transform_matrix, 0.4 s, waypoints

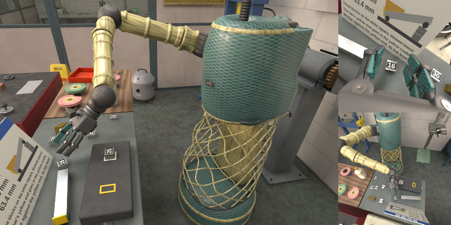R 881 11 95, 76 6 -65, 8 -100 0, 56. Camera 836 693 598, -43 -73 -53, -87 50 2
matrix: 0.644 0.075 0.762 0.881 0.051 -0.997 0.055 0.011 0.764 0.003 -0.646 0.095; gripper: 0.056

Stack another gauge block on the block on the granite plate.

matrix: 0.647 0.099 0.756 0.904 0.062 -0.995 0.078 0.011 0.760 -0.004 -0.650 0.042
